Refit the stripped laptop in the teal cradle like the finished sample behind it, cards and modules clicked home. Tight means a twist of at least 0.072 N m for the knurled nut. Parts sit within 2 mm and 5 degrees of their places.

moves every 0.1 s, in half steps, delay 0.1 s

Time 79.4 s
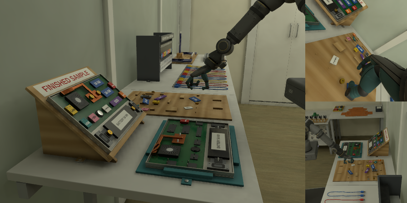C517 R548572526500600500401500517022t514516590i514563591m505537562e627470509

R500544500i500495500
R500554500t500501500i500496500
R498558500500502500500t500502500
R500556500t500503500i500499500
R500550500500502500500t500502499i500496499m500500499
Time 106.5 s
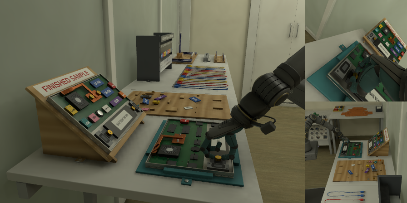C517 R540584398500600500403500523010t515524590i515554592m506538559e627490408

Rt490502500i509496499
Rt493503500i505496499
Rt499505499i500494498
Rt505509498i496491497
Rt507510498i495490497
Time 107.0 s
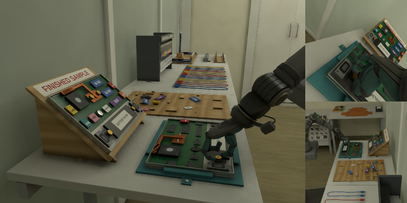C517 R540584398500600500403500523003t505528590i523548590m506538559e627490408

Rt507507498i496494498
hold
Rt507507497
Rt507507496i496494496
Rt508508496
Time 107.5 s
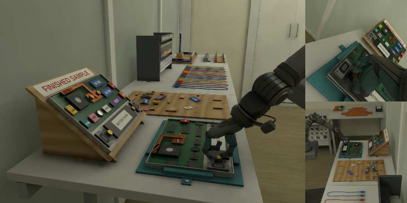C517 R540584398500600500403500523002t508527591i521546592m506538559e627490408

Ri496494496
Rt507509496
hold
hold
Rt502499499i499502499
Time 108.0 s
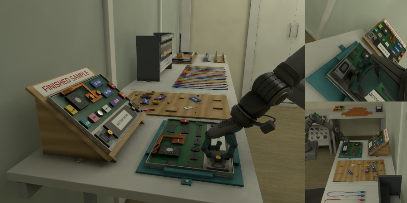C517 R540584398500600500403500523005t514526591i516549592m506538559e627490408

Rt502498499i499505499
Rt501497500
Rt497498500i502503500
Rt493500500i507500500
Rt490502500i509497500
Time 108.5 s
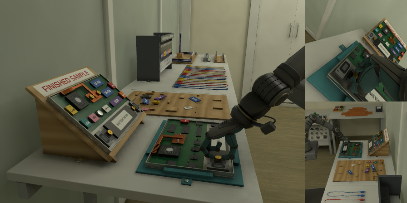C517 R540584398500600500403500523009t514524590i516553591m506538559e627490408

Rt492502500i507496500
Rt497504500i502495500
Rt503507498i497492498
Rt506510497i495490496
Rt507507498
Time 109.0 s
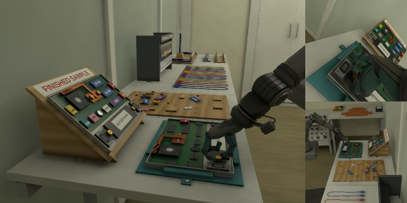C517 R540584398500600500403500523001t506528590i522546591m506538559e627490408

Ri496494497
Rt507507497
Rt507507497
Rt508507496i496494496
Ri496494496
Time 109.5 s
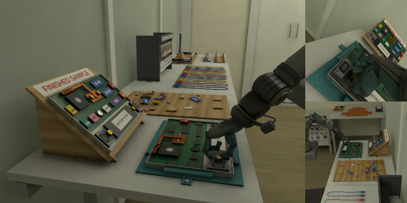C517 R540584398500600500403500523002t509527591i522546592m506538559e627490408

Rt508508496i496494496
Ri497494496
hold
Rt503500499i498501499
Rt503498499i498504500
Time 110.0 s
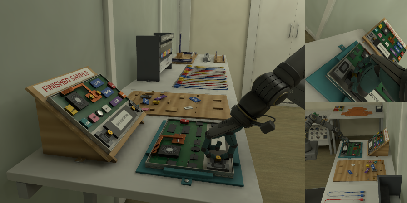C517 R540584398500600500403500523005t513526591i516549592m506538559e627490408

Rt502497499i498505500
Rt499498500i501504500
Rt494499500i505501500
Rt491501500i509498500
Rt490502500i508497500
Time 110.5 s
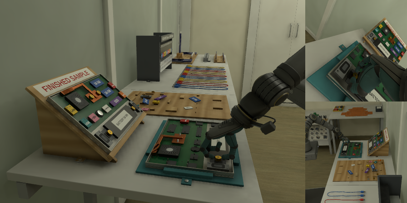C517 R540584398500600500403500523010t512524590i518553592m506538559e627490408

Rt494504500i504496499
Rt501507499i499493498
Rt505509498i495490497
Rt507509498i495491497
Rt507507498
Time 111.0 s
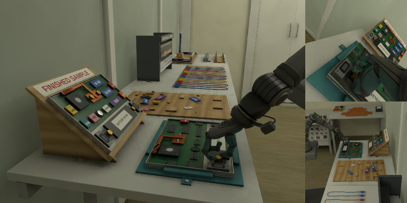C517 R540584398500600500403500523001t506528590i522546591m506538559e627490408

hold
Rt508507496
Ri496495496
Rt508507496i495495496
Rt508508496
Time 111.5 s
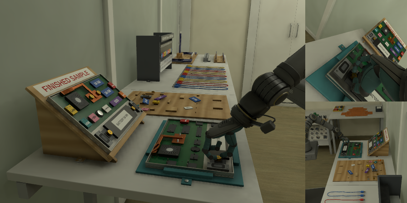C517 R540584398500600500403500523003t509527591i521547592m506538559e627490408

hold
Rt506509496i499493496
hold
Rt503499499i498503500
Rt503497499i498505500
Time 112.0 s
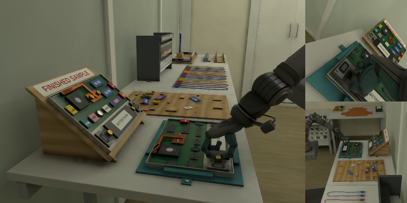C517 R540584398500600500403500523005t513526591i516549592m506538559e627490408

R500502500i499505500
Rt497498500i504503500
Rt492500500i508499500
Rt489502500i509497500
Rt492503500i505496500
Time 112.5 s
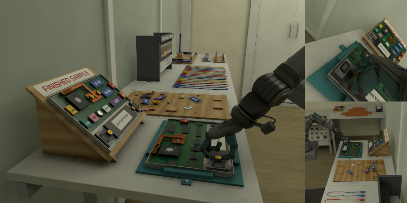C517 R540584398500600500403500523009t510524590i521553592m506538559e627490408

Rt498505500i500494499
Rt504508498i496491497
Rt507510497i495490496
Rt507507498i496494497
hold
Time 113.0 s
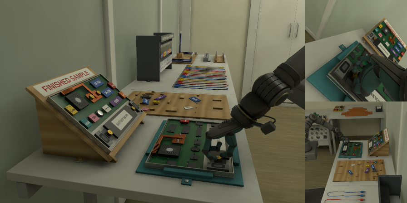C517 R540584398500600500403500523001t506528591i522546591m506538559e627490408

Rt507506497
Rt507507496
Rt507507496i497494496
Rt507508496
Rt507508496i497493496
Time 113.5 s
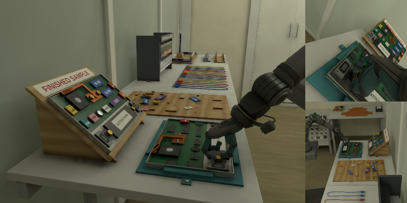C517 R540584398500600500403500523003t510527591i519548592m506538559e627490408

hold
Rt506509496
Rt503499499i499501499
Rt503498499i500504499
Rt502497499i500505499
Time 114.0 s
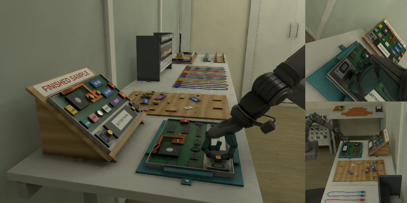C517 R540584398500600500403500523006t515526591i515550592m506538559e627490408

Rt498498500i502503500
Rt493500500i506501500
Rt490501500i509498500
Rt490502500i507497500
Rt496504500i503495500
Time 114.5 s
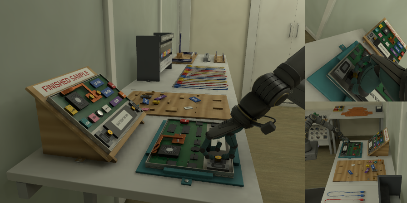C517 R540584398500600500403500523008t508524590i523553591m506538559e627490408

Rt502507499i498492498
Rt506510498i495490497
Rt507507498i495492497
hold
Rt507506497
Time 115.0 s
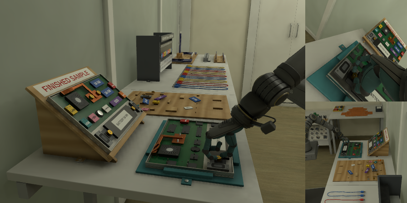C517 R540584398500600500403500523001t507528591i522546592m506538559e627490408

Rt507507497i496494496
Rt507507496
Rt507508496
Rt507508496i497493495
Rt507508496
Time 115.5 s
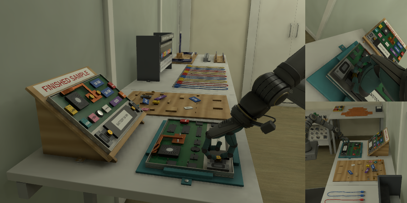C517 R540584398500600500403500523004t511527591i519548592m506538559e627490408

hold
Rt503500499i499500499
Rt501499499i499503499
Rt501497499i499505499
Rt499497500i500504500
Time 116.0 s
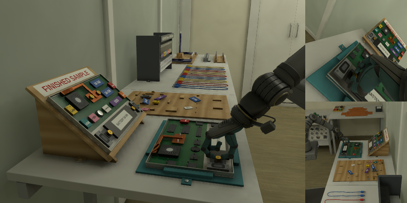C517 R540584398500600500403500523006t515525590i515551591m506538559e627490408

Rt495499500i504501500
Rt491501500i508498500
Rt490502500i509496500
Rt493503500i505496500
Rt500506500i500494499
